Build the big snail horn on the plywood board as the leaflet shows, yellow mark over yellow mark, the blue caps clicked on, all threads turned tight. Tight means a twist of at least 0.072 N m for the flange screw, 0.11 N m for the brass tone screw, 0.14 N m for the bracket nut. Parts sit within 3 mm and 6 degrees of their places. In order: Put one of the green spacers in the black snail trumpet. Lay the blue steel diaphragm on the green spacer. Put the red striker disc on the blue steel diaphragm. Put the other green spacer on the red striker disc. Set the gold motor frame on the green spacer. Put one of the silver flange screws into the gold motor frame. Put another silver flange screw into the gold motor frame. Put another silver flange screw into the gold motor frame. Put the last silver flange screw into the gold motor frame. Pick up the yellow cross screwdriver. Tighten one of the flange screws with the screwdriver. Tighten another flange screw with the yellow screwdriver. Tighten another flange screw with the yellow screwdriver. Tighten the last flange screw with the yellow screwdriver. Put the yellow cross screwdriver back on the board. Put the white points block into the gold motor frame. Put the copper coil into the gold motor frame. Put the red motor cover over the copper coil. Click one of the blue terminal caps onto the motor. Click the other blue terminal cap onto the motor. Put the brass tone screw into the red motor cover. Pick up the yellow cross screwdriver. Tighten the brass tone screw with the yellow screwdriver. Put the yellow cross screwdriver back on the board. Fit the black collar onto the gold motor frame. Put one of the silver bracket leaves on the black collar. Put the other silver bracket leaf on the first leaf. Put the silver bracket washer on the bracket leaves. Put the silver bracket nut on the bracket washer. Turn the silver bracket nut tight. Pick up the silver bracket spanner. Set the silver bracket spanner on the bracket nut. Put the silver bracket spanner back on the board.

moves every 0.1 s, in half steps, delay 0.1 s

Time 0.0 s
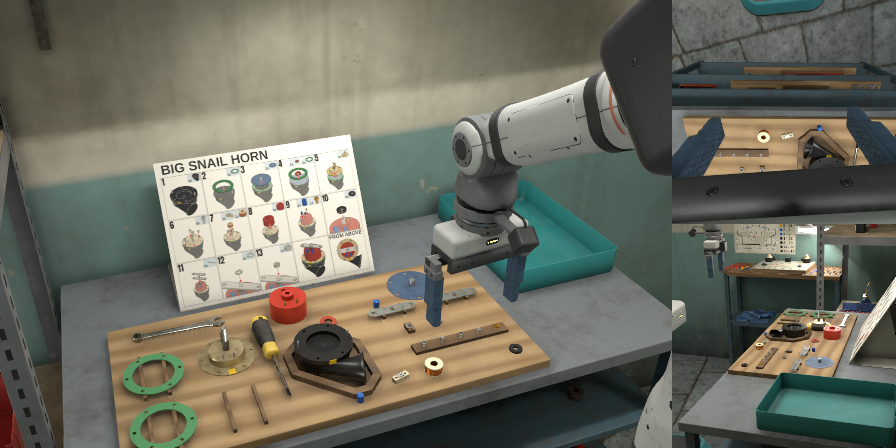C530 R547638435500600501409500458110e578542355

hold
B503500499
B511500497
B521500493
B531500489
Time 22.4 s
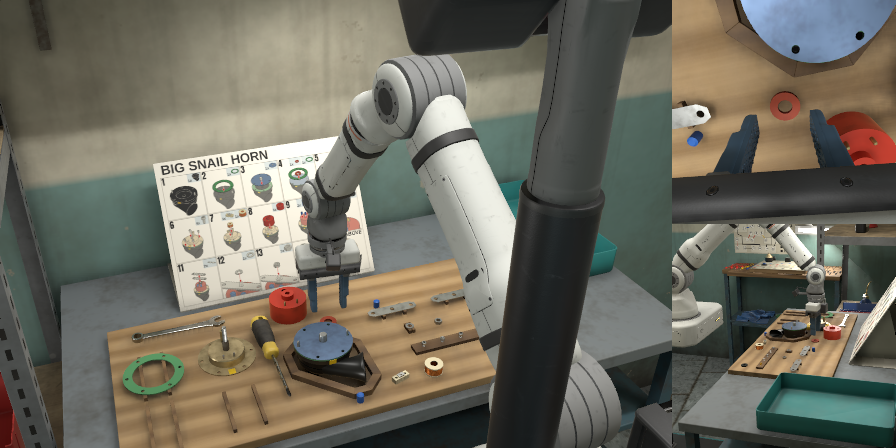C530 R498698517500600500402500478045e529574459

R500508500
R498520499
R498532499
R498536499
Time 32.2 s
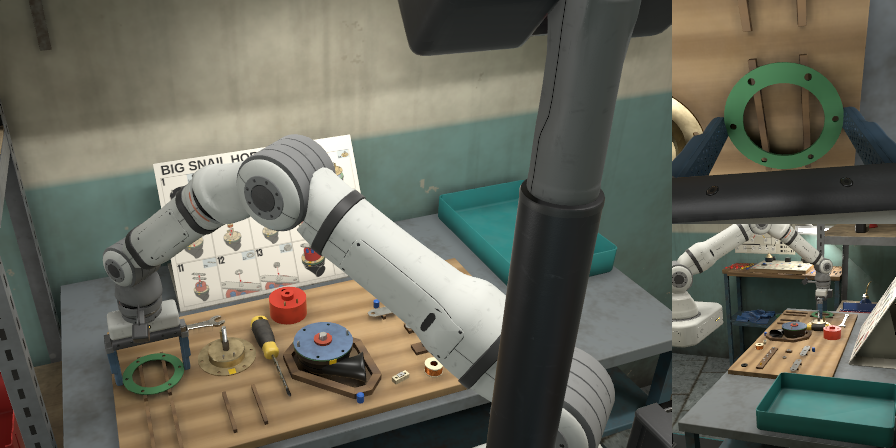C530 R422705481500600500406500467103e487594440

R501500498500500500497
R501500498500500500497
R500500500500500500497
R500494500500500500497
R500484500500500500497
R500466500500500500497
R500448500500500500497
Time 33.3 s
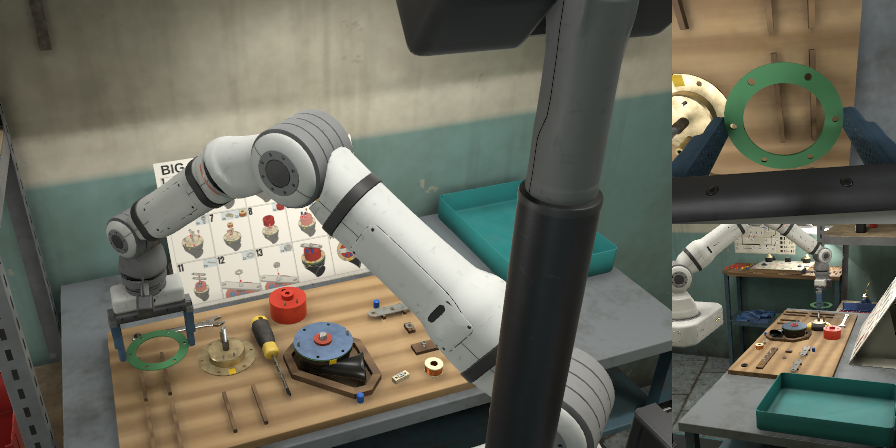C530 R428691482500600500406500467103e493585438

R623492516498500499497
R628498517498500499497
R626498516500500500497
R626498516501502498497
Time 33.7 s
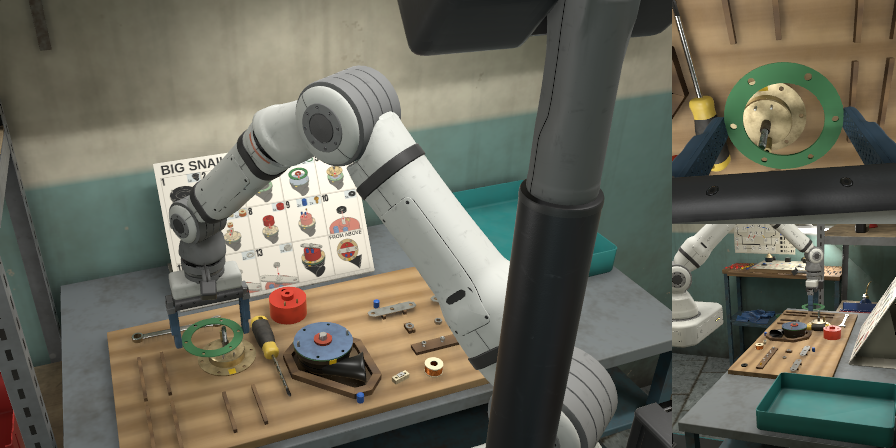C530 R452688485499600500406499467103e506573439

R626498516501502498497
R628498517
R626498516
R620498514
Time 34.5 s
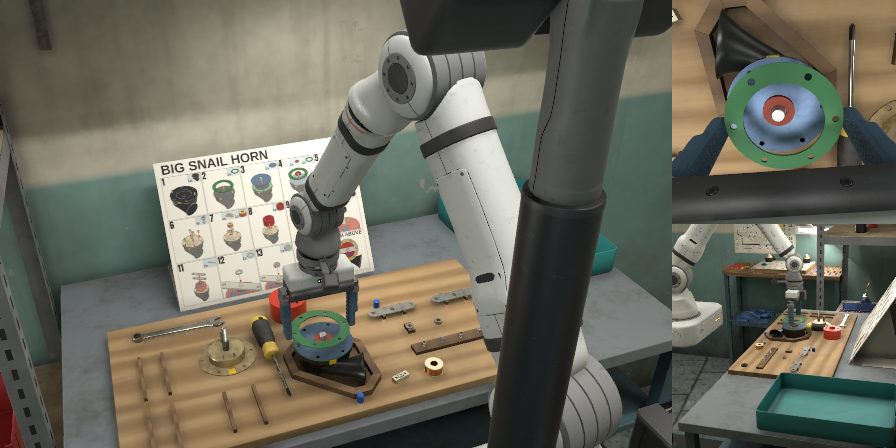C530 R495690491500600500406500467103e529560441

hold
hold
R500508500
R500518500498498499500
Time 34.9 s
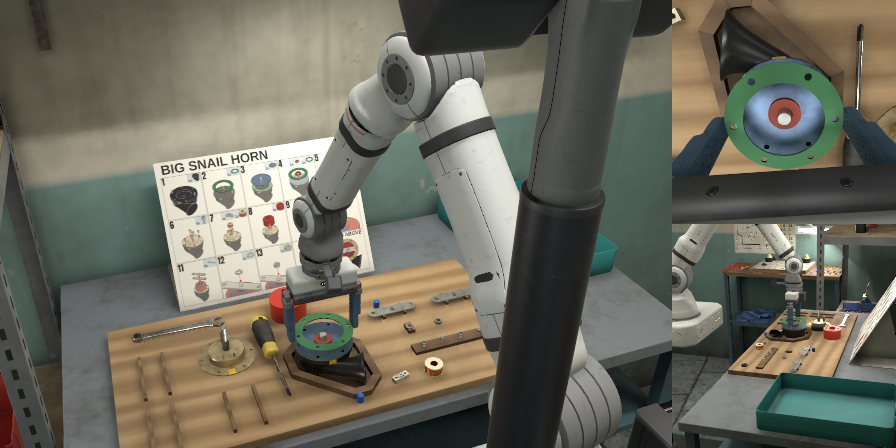C530 R496691491500600501406500467103e529561442

R500524500498498499497
R500520500
hold
R501502498500500500497
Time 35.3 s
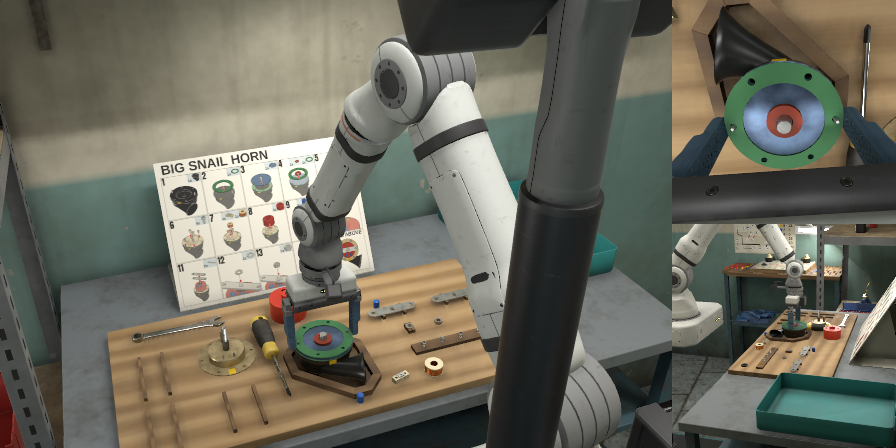C530 R496695491501600500406500466103e528563444

R500500500
hold
hold
R500500500500502500497
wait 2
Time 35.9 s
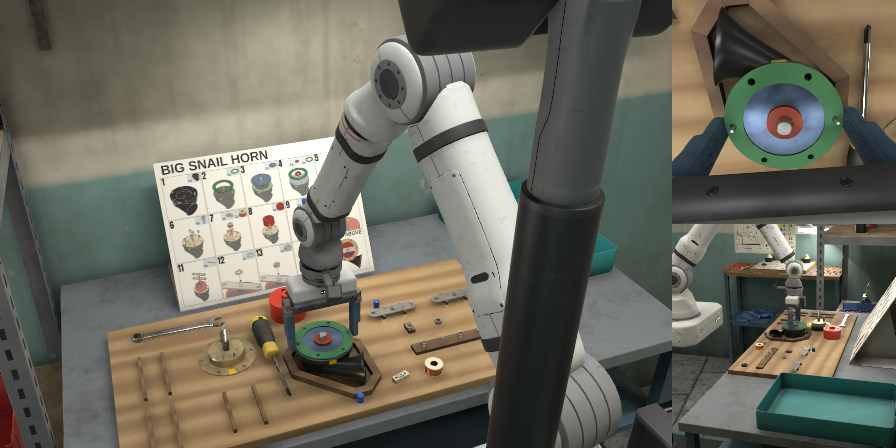C530 R496696491500600500406500467103e528563444

R500500500500500500510
R500500500500500500506
hold
hold
hold
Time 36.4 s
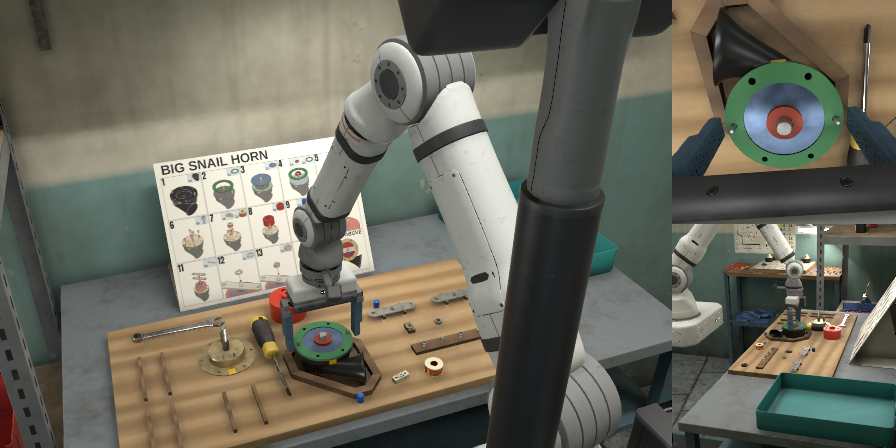C530 R496696491500600500406500467109e528563444

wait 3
R500486500
R500470500
R487456501
R470452502500500500497
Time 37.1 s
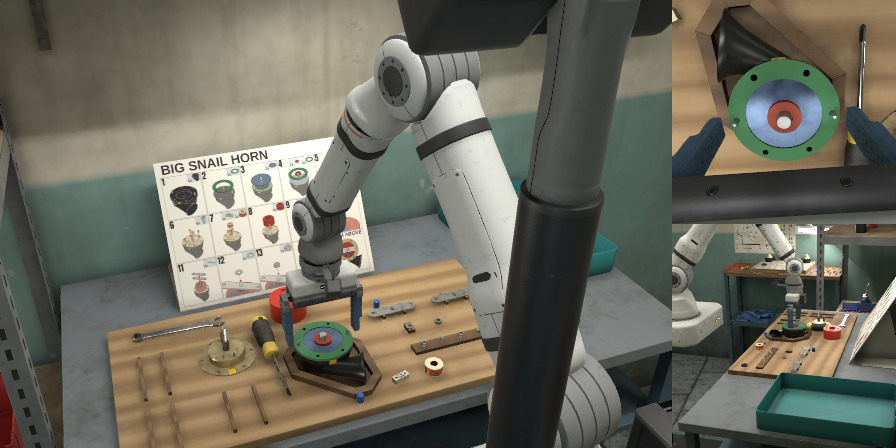C530 R496692491500600500406500467109e529562443

R433460506
R402474507
R382486508500498500497
R379488509502500501497
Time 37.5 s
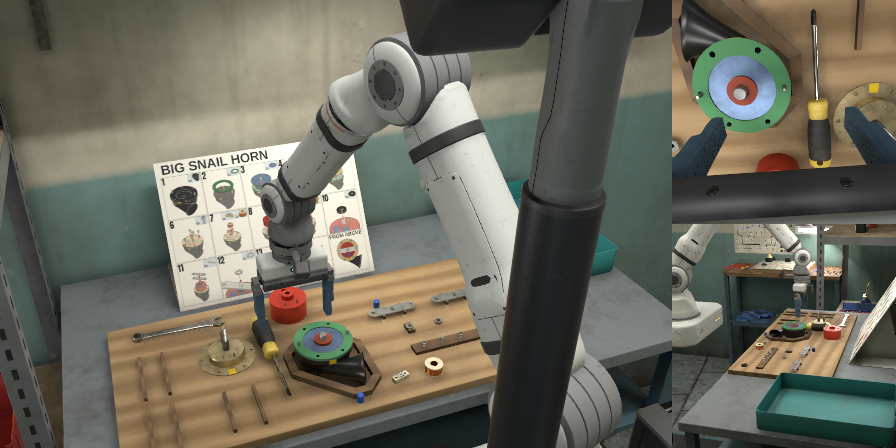C530 R481685492501600500406500467106e525562440

R384486510
R391486509499500502497
R412490507
R437494504499500502497
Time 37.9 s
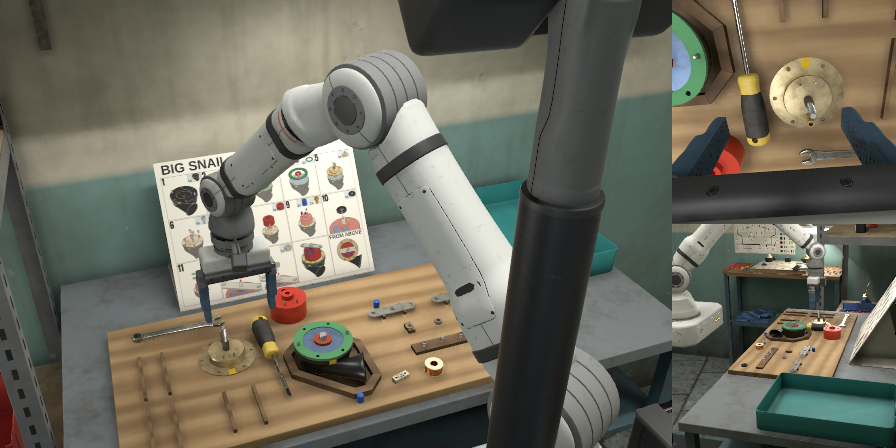C530 R458682494500600500406500467100e514569441

R468496501502500501500
R489498502502500501497
hold
R502500501500500500497
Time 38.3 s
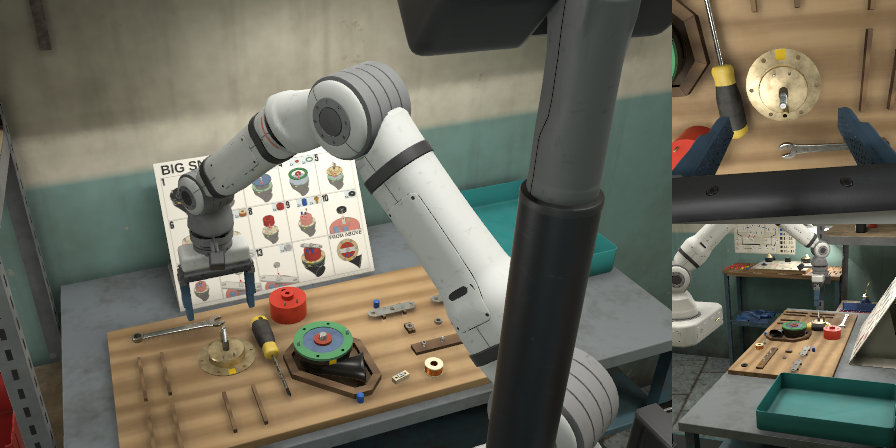C530 R452681494500600500406500467094e509572442

hold
R501500498500500500497
hold
R500498500500500500497
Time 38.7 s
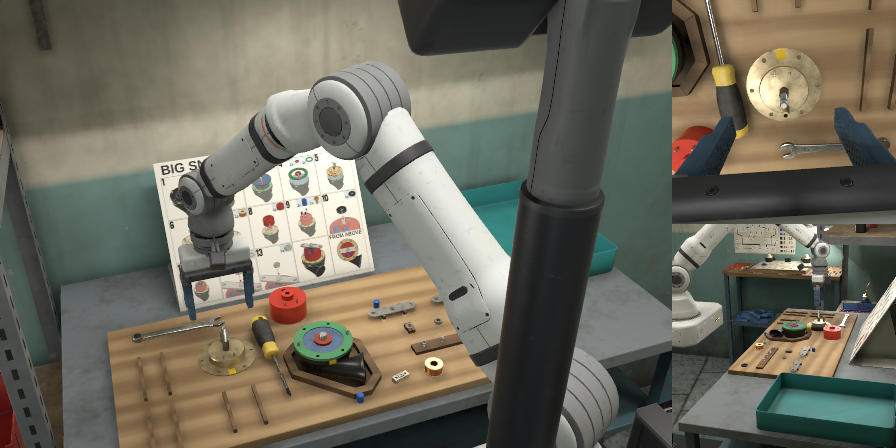C530 R452682494500600500406500467088e509572442

hold
R500500500500500500497
hold
R500500500500500500497
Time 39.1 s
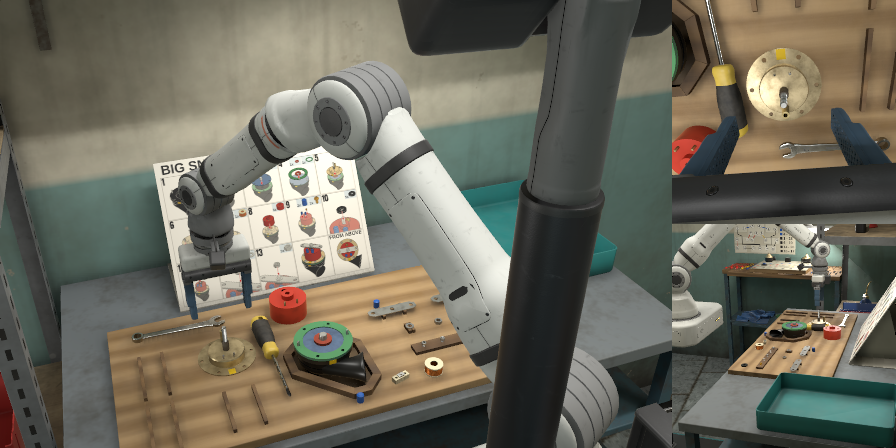C530 R452682494500600500406500467082e509572442

hold
R500498500500500500497
hold
R500500500500500500497
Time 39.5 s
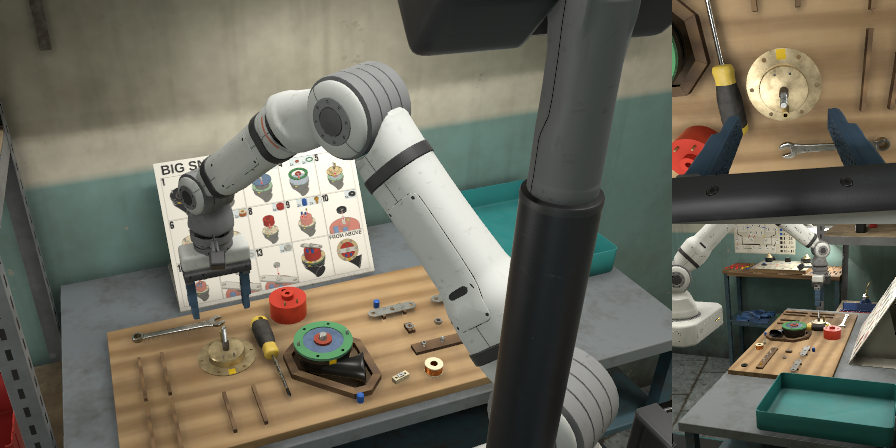C530 R452681494500600500406500467076e509572442

hold
R500500500500500500497
hold
R501498498500500500497
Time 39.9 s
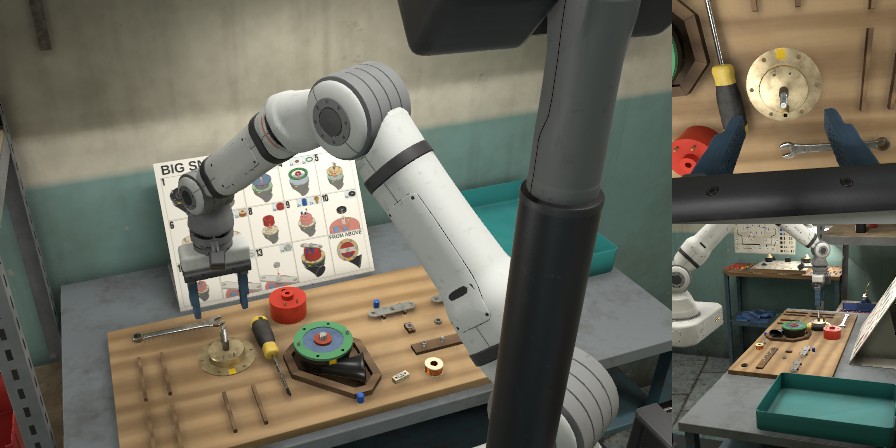C530 R452682494500600500406500467070e509572442

hold
R500500500500500500497
hold
R500500500500500500497
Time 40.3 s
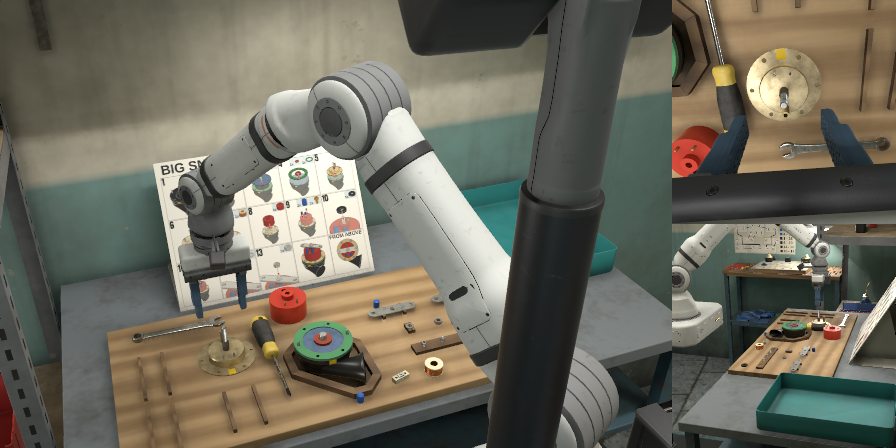C530 R452682494500600500406500467064e509572442

hold
R500500500502500501460
R500500500
hold
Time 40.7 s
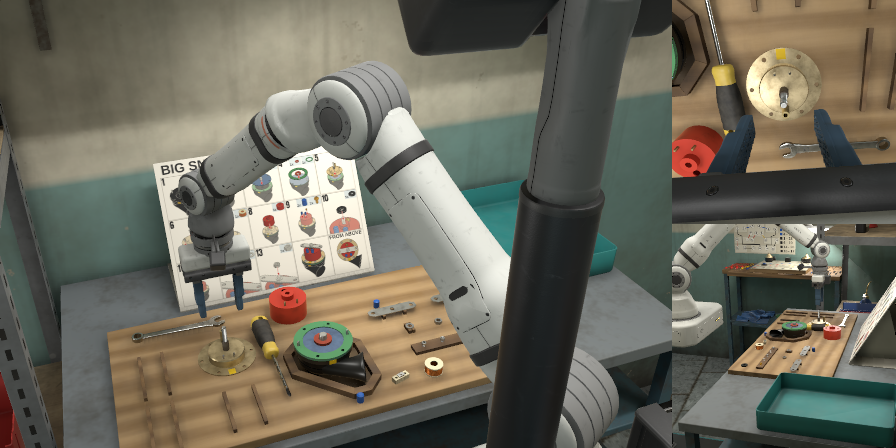C530 R452682494500600500406500467048e509572442

R500514500
R500536500
R501550498
R501548498
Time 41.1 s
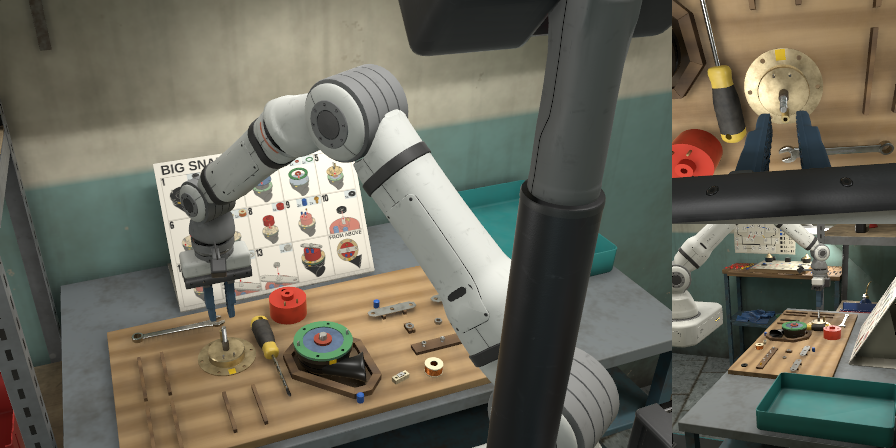C530 R452686494500600501406500467021e509573442

R501540498
R500536500
R500526500
hold
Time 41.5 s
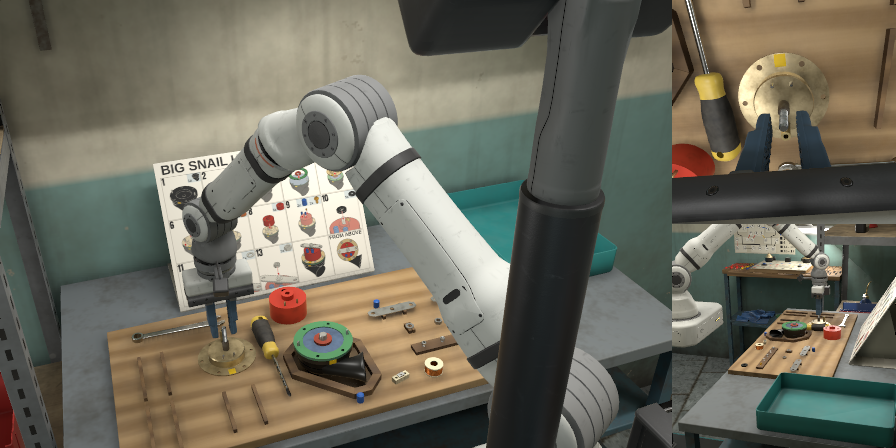C530 R452694494500600500406500467021e506577445

hold
R500498500500500500479
hold
R500500500
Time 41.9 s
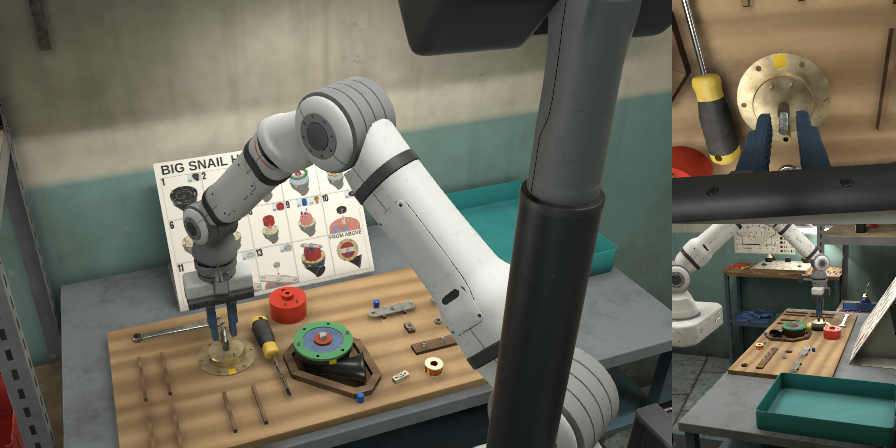C530 R452695494500600501406500467021e505578445

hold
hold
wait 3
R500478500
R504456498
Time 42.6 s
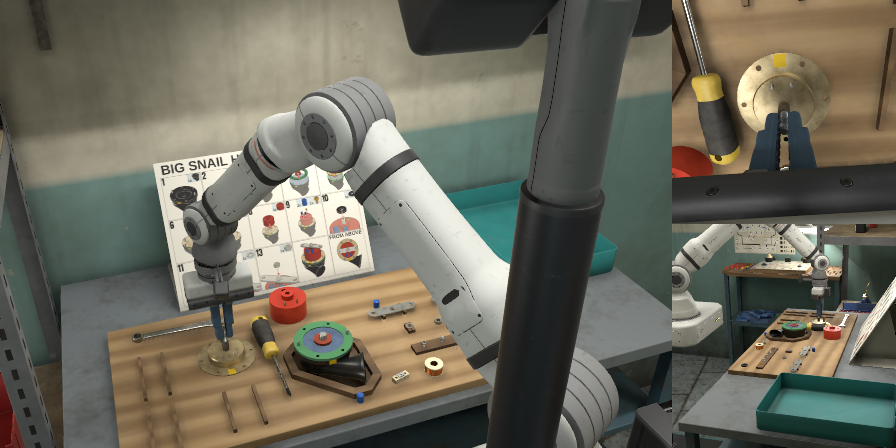C530 R452695494500600500406500467007e505578445

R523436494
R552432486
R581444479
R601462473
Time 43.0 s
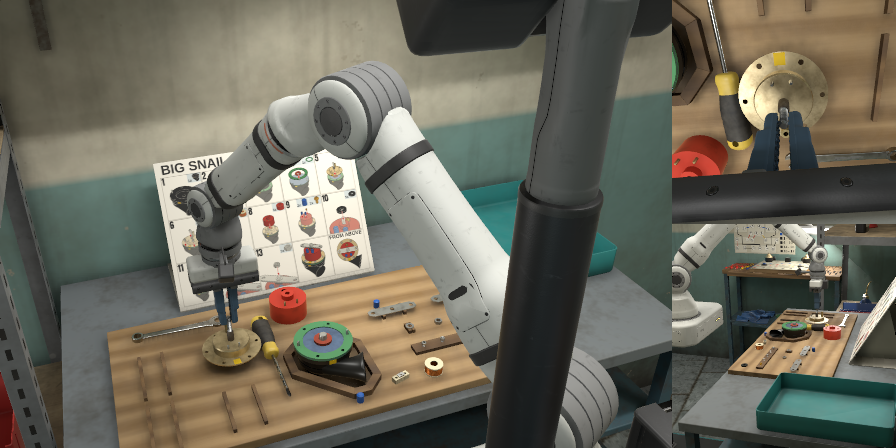C530 R457685493500600501406500467009e511571441

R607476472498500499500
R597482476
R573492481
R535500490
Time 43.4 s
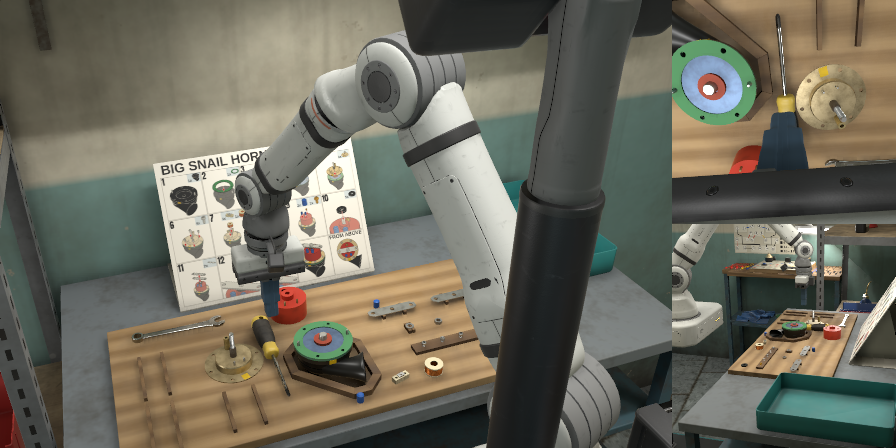C530 R477679488499600500406500467000e524559435

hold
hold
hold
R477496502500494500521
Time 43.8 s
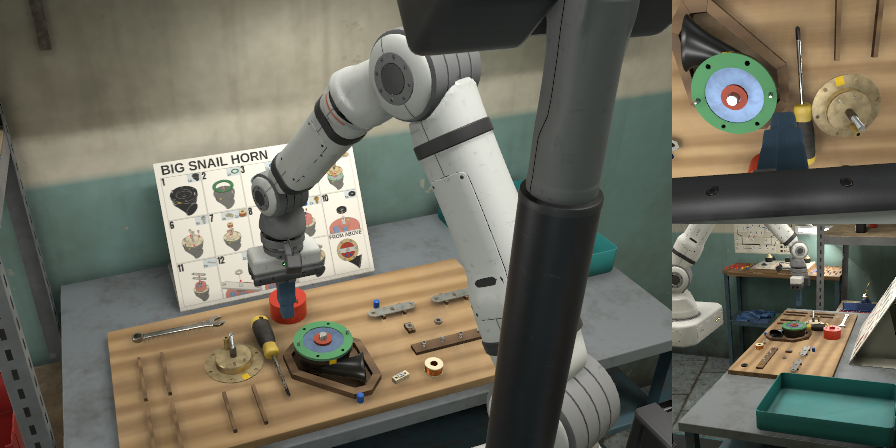C530 R481679487500600500406500467000e527558434

R451494506500486500500
R415504509500476500500
R394516512500470500500
R400520511500472500500
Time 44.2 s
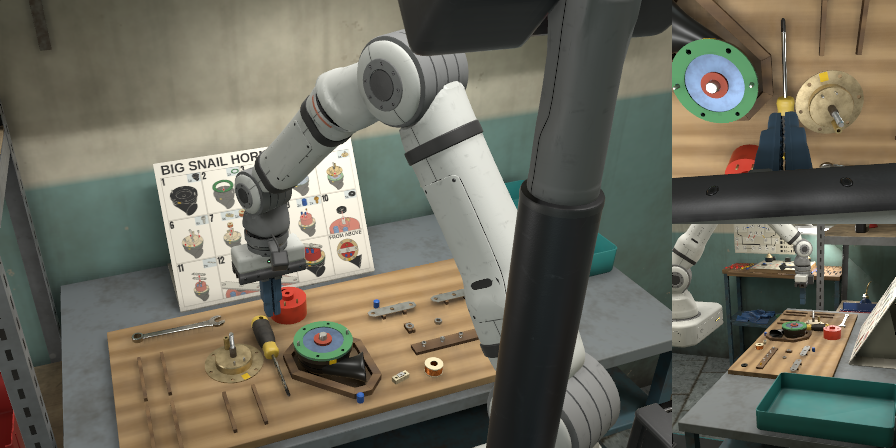C530 R472678488500600500409500459007e522561436

R422514509500480500500
R460506502
R487502501501496503500
hold
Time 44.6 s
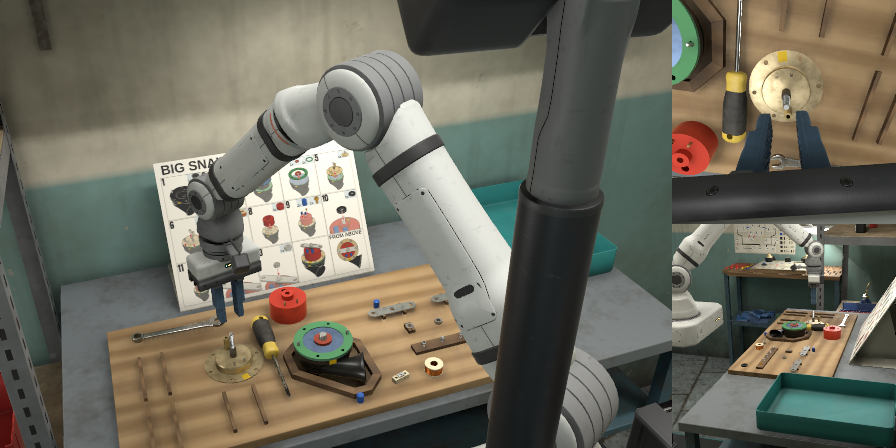C530 R456681489501600500416501446021e512568439

hold
hold
R500522500
R500542500
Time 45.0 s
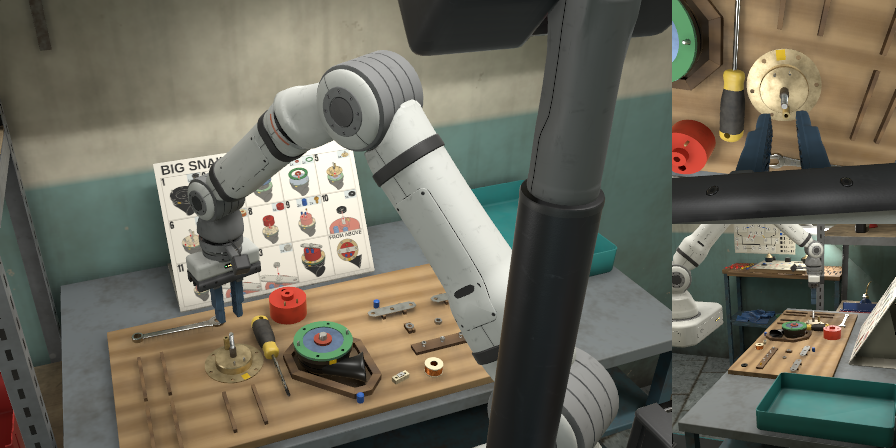C530 R456681490500600500416500445021e512568439

R500552500
R500546500
R501540498
R500534500
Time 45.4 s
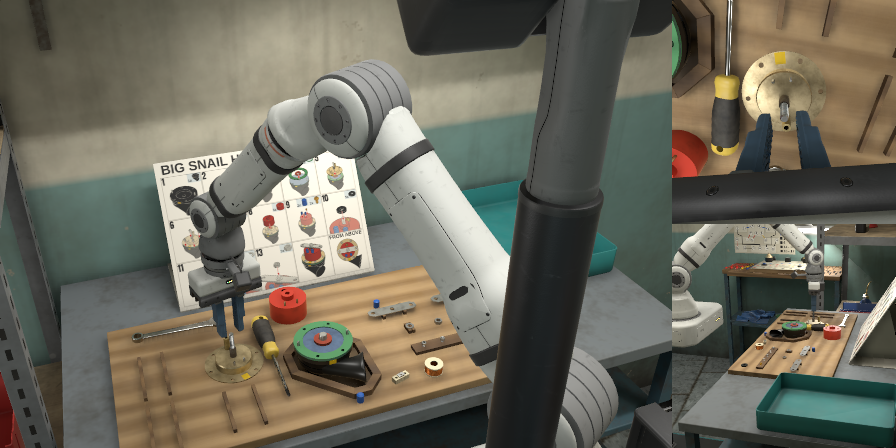C530 R456690490500600500416500445021e509572441

R500522500
R500508500
R500500500500500500500
R500498500500500500479
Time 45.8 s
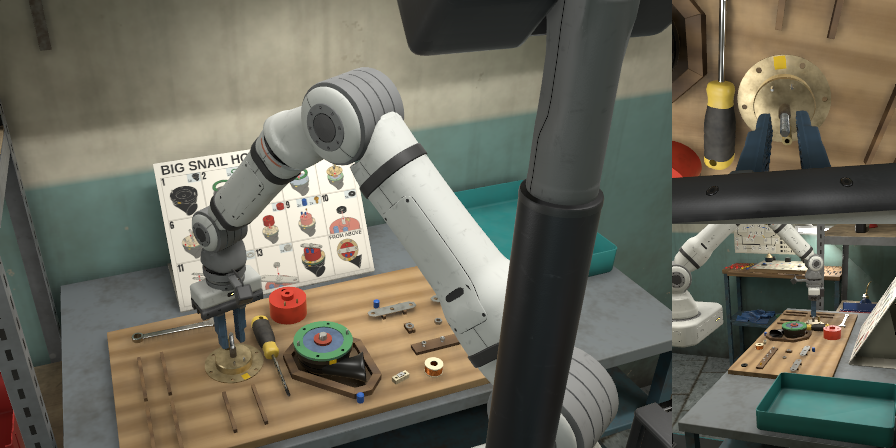C530 R456695490500600500416500445021e508574443

hold
hold
hold
hold
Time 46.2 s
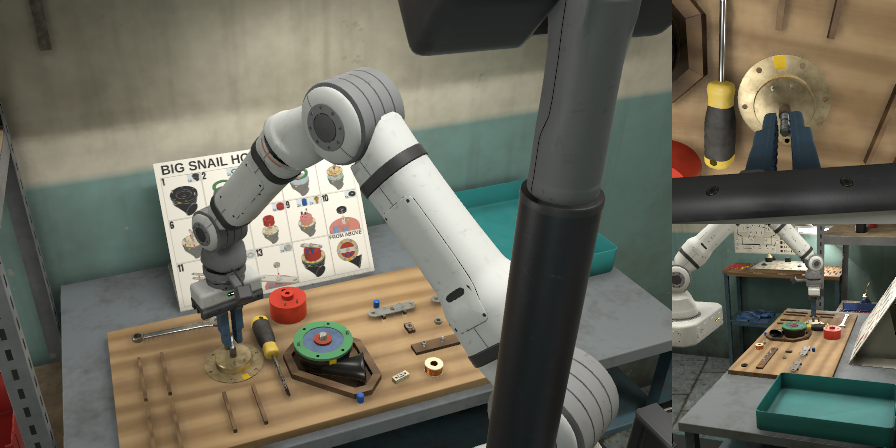C530 R456695490500600500416500445008e508574443

hold
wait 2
R500472500
R506446499500502500500
R535424494500508500500
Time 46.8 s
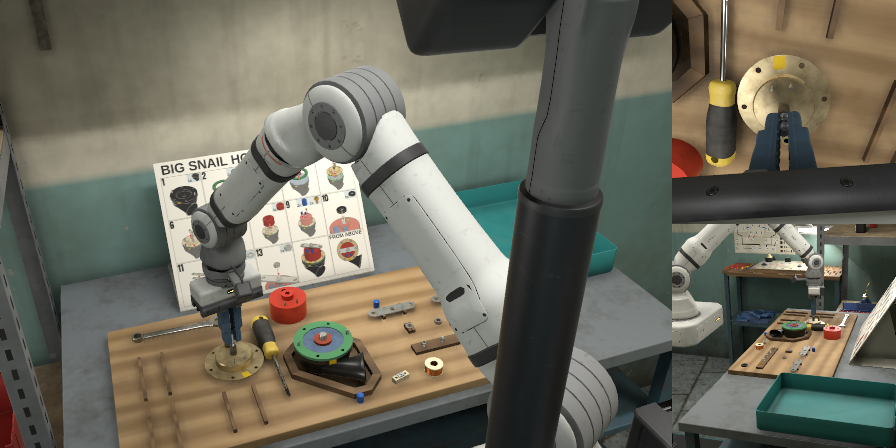C530 R456692490500600500416500445007e508574443

R571426490500518500500
R604442487500526500500
R615464485498530499500
R597486487499526497500
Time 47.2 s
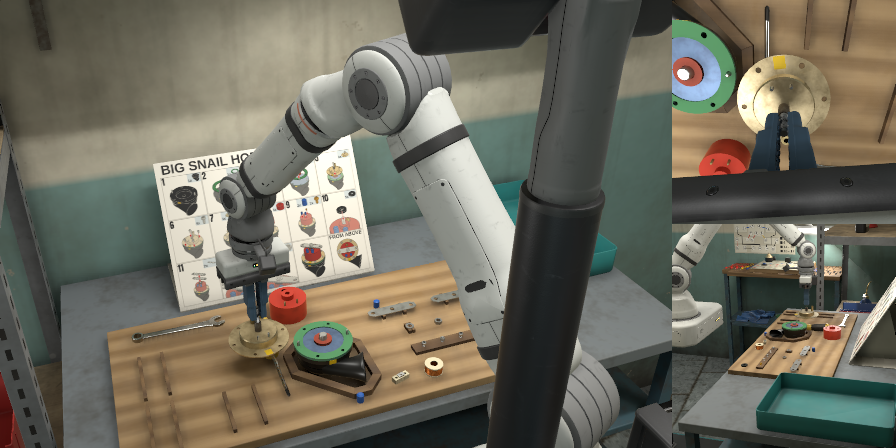C530 R472679488499600500410499457007e520563437

R563498491499520497500
R531504496
R510502499500504500500
hold
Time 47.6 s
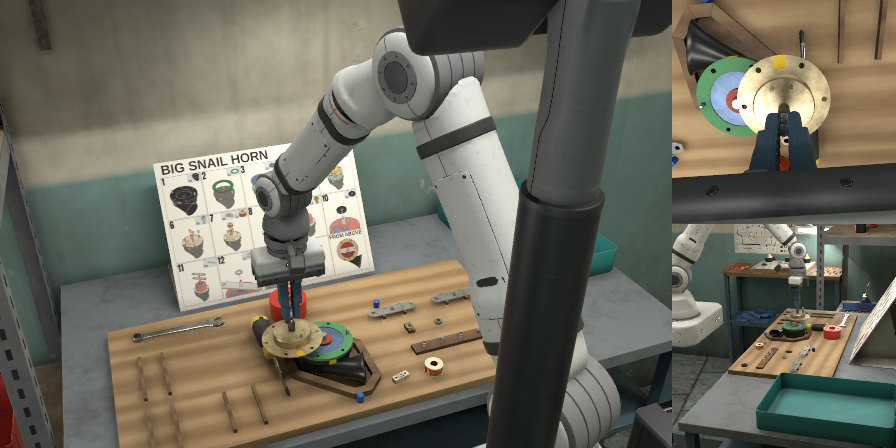C530 R483679486500600500405500468007e528557434

hold
R520498506
R541498515
R556498520
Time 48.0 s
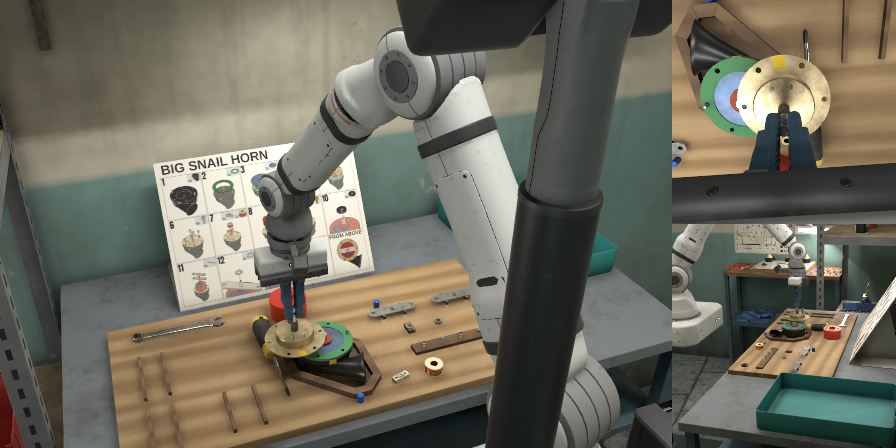C530 R485679487500600500405500468007e528557434

R553498521498502499500
R541502515
R525506509
R512512503
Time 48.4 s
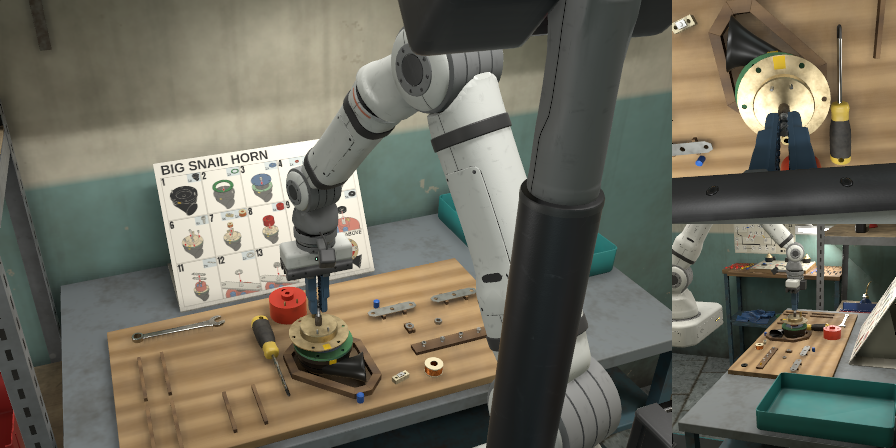C530 R495679491500600499405500469007e533556436

R504514501
R500516500
R500514500
hold
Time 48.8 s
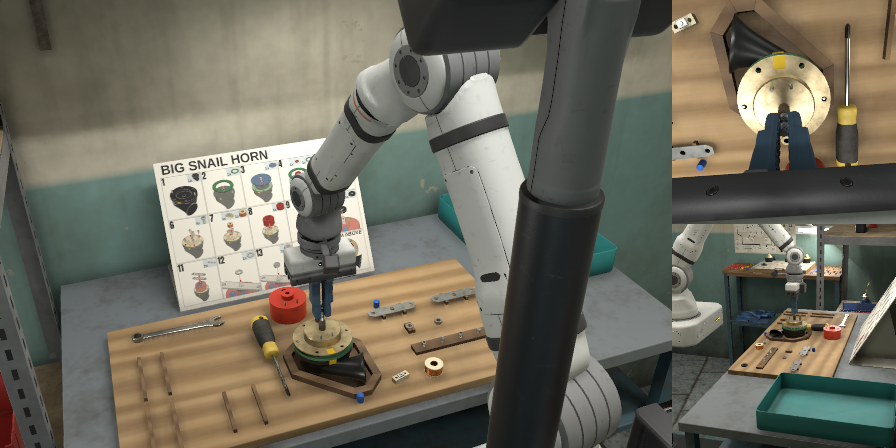C530 R496682491500600499405500469007e532557437

R501502498
hold
hold
hold
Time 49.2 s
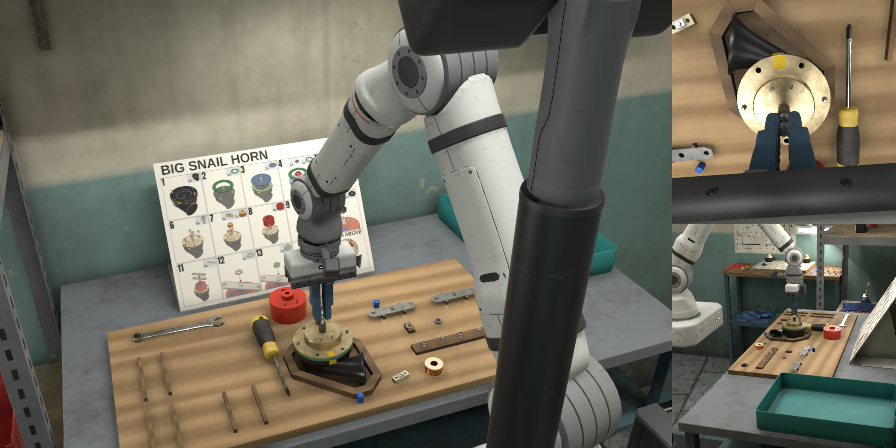C530 R496683491500600499405500469007e532558438

R500500500500500500510
R500500500500500500506
hold
hold
hold
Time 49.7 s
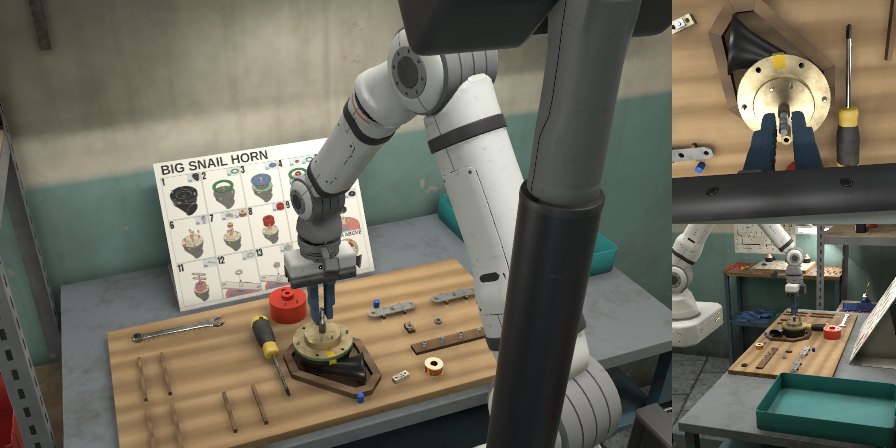C530 R496683491500600499405500469013e532558438

hold
R500476500
R500450500
R504426501
R515424503500500500509
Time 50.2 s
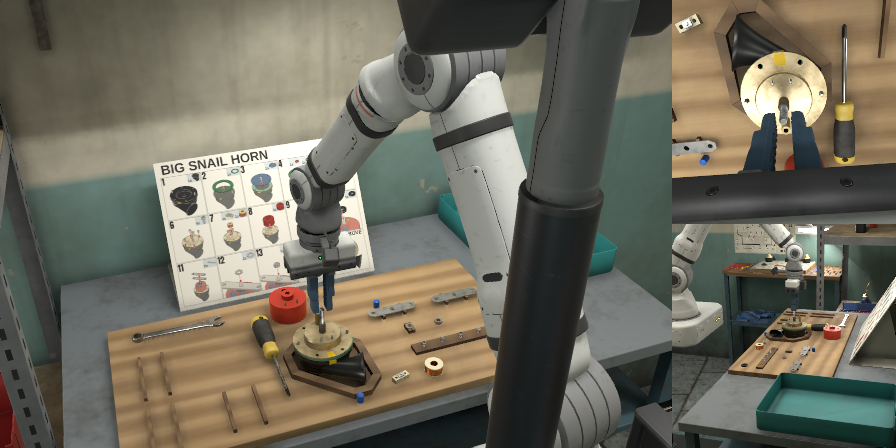C530 R496677491500600499405500469013e534556435

R548464507500498500500
R583518512500496500500
R604556516500496500500
R606564517500496500500
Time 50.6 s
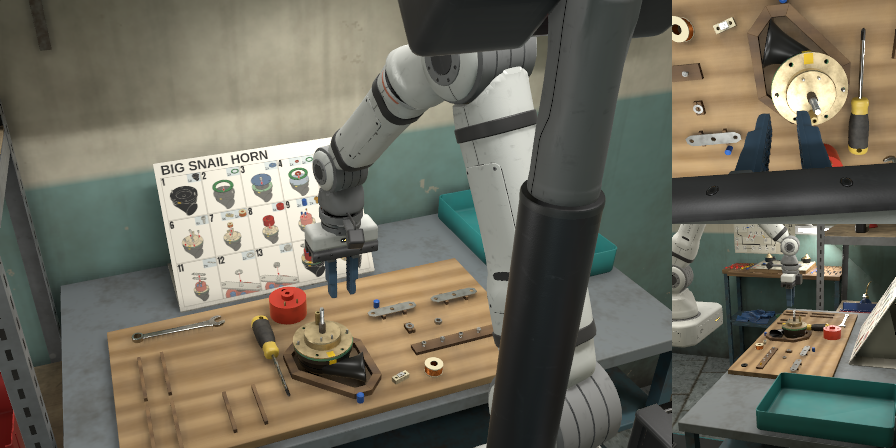C530 R507673493500600500406500467022e540552432

R604564513500496500500
R604564513500496500500
R601562514501496498500
R592558513501496498500
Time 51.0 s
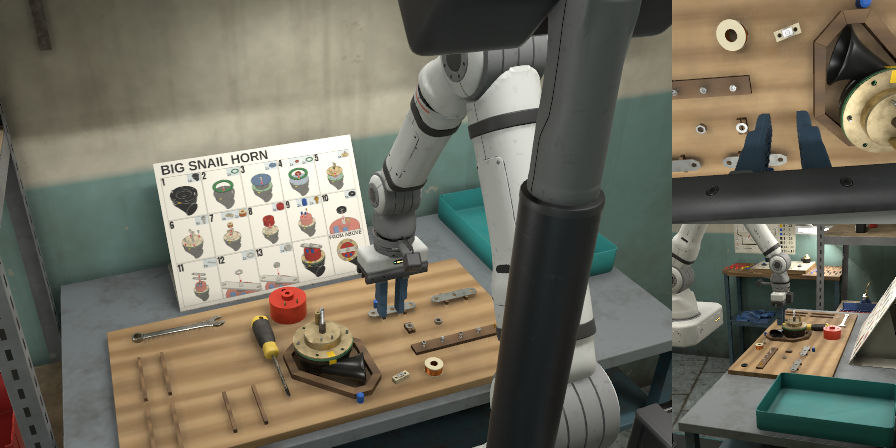C530 R528686496499600499406499465022e546555439

R568548509
R543538507
R519522503
hold
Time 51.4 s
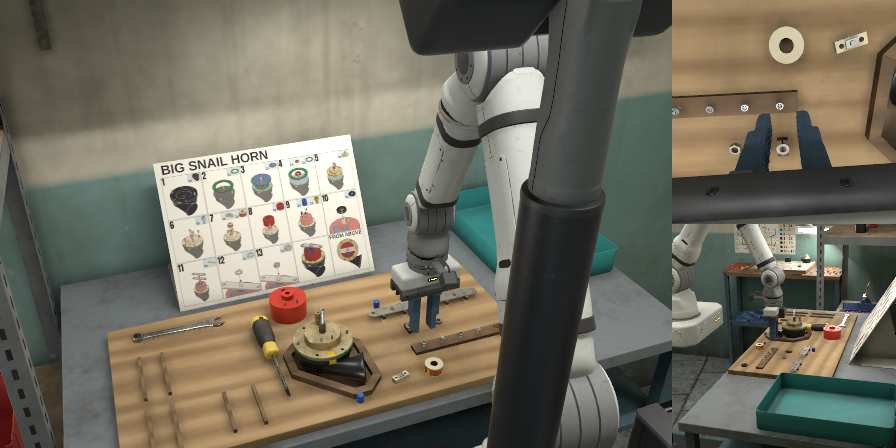C530 R541695497500600499407500463022e551558447

hold
hold
hold
R502516501500492500500
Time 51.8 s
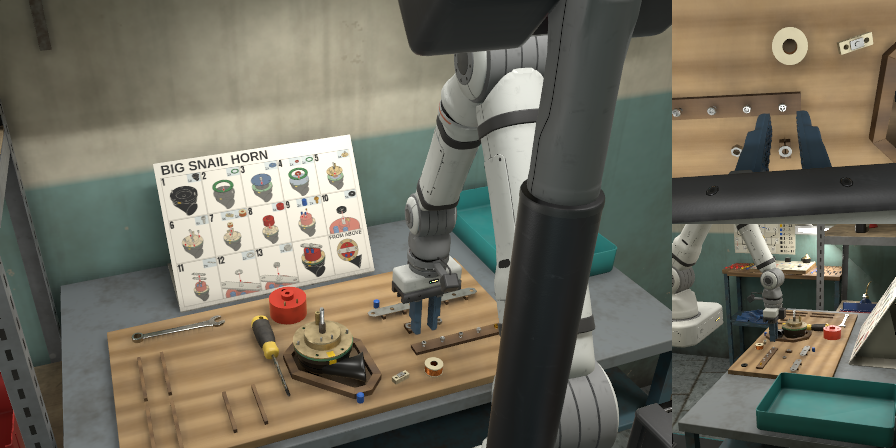C530 R541696497500600500407500463022e551559448

R503534499502484501500
R503542499500486500500
R501536498500492500500
R501522498
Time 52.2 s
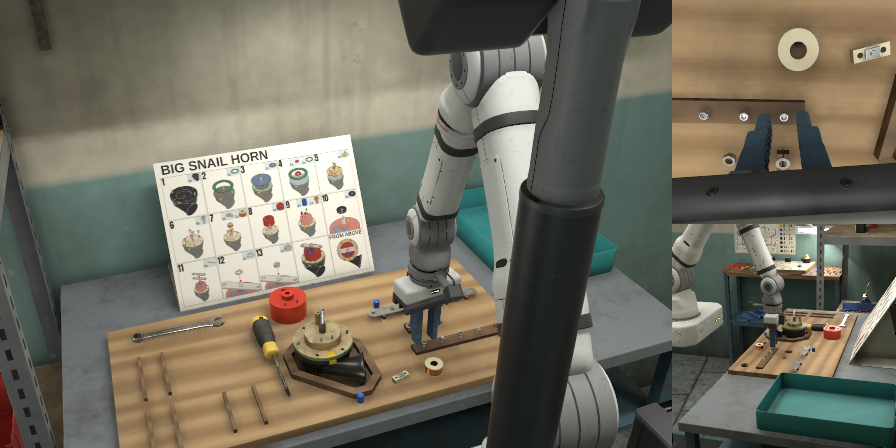C530 R541702497500600500410500456022e550562452

hold
hold
R500498500500500500495
hold
hold
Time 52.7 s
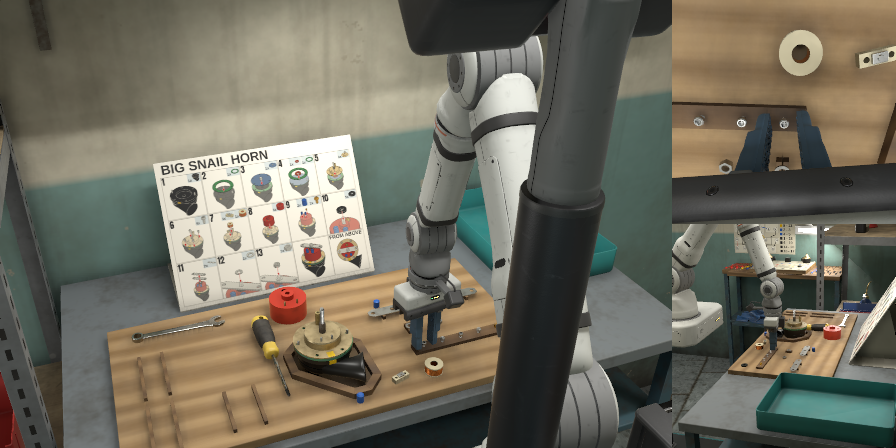C530 R542704497500600500411500455022e550563454

hold
R500500500500500500495
hold
R500500500500500500497
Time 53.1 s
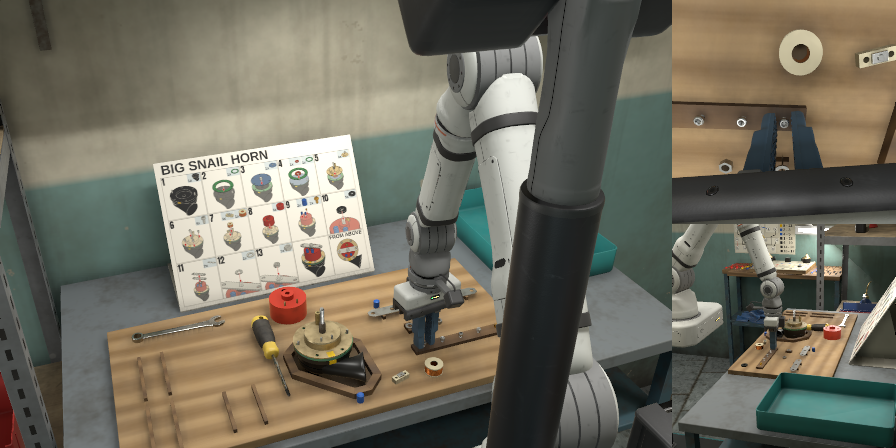C530 R542704497500600500411500455012e550563454

hold
R500498500500500500497
hold
hold
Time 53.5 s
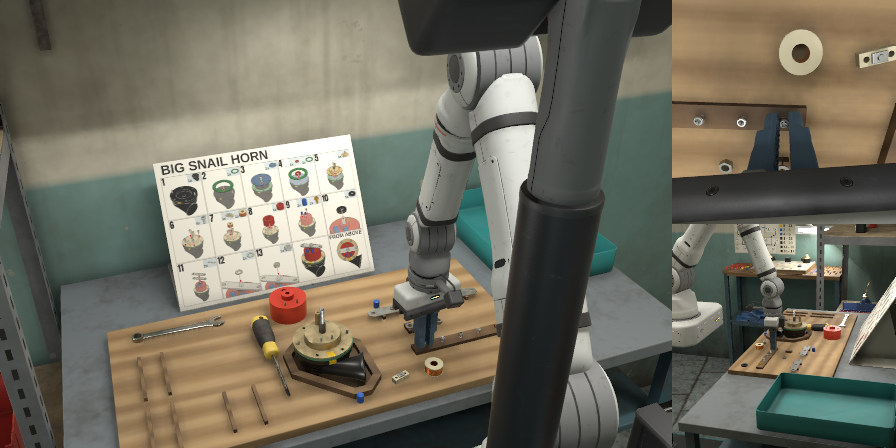C530 R541704497500600500411500455008e550563454

hold
R500486500500500500497
R498472499500500500497
R493452496500500500497
R481442492500496500497
